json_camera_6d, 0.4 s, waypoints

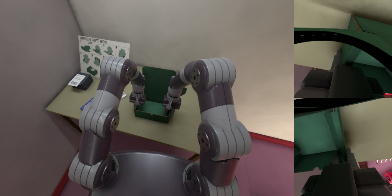R 131 97 740, -7 77 64, 97 20 -13, 26. L -63 77 808, -8 78 62, 98 19 -11, 17. Base. Head 6 53. Camera 711, 0 -61 -80
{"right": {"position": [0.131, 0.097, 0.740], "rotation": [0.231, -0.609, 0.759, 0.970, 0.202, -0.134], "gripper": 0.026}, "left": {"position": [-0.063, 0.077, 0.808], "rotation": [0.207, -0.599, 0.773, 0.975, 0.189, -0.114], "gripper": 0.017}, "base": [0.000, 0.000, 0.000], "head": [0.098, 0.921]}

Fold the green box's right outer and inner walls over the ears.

{"right": {"position": [0.136, 0.105, 0.749], "rotation": [0.207, -0.500, 0.841, 0.975, 0.180, -0.133], "gripper": 0.000}, "left": {"position": [-0.059, 0.083, 0.811], "rotation": [0.198, -0.586, 0.786, 0.975, 0.201, -0.096], "gripper": 0.011}, "base": [0.000, 0.000, 0.001], "head": [0.090, 0.922]}
